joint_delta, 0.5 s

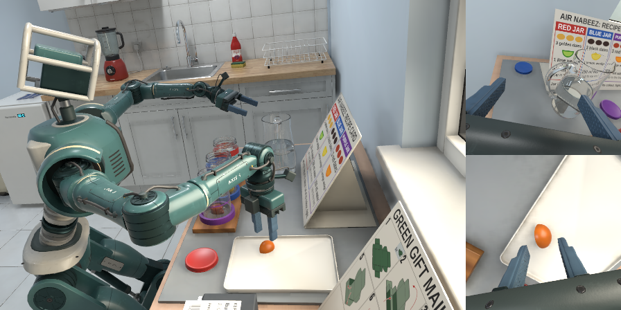R joints 95 61 -93 96 92 -91 8, 474 -337 68, 0 0 -100, 44 -90 0, 44. L joints 109 65 -108 96 -62 20 -22, 619 253 216, 74 -56 -36, -60 -80 0, 110. Torso joints 263. Base. Camera 265 -1125 637, 17 90 -39, 96 -24 -12

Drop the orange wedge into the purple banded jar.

R465501491503478537515500 B500500500
